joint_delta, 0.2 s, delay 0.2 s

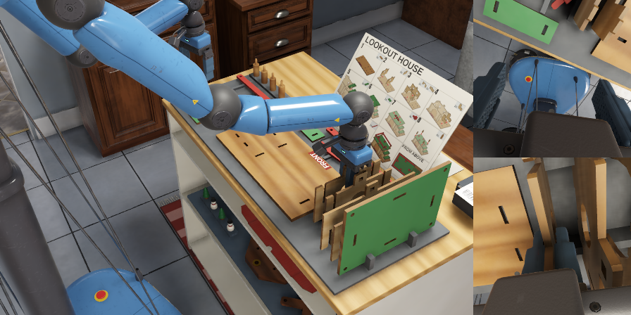R joints 32 34 51 0 -85 -17, 547 -505 123, 0 0 -100, -25 -97 0, 10. L joints -17 25 83 0 -108 17, 555 66 213, 0 0 -100, 0 -100 0, 94. Torso joints 820. Base. Camera -322 -1057 1063, 51 57 -65, 71 -70 -5

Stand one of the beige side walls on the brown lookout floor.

R500490558500452500490 L500499501500500500500 B500500500
